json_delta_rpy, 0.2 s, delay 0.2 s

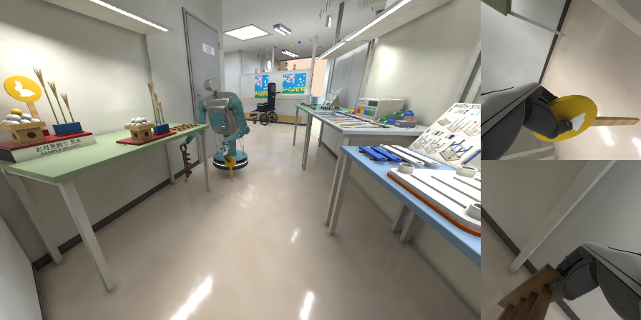R 499 -295 392, 1 -4 -100, 38 -93 4, 6, tips 16 34 124, 22 55 126, 5 56 125. L 396 296 367, -14 49 -86, -96 -28 0, 3, tips 17 -34 125, 25 -51 125, 4 -53 125. Base. Camera 1714 1337 1036, -77 -53 -37, -56 83 -1

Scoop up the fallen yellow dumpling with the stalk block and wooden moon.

{"right": {"position": {"x": 8.0, "y": -22.4, "z": -1.4}, "rotation": {"roll": 0.0, "pitch": -0.1, "yaw": -4.8}, "grip": 0.00}, "left": {"grip": 0.00}}
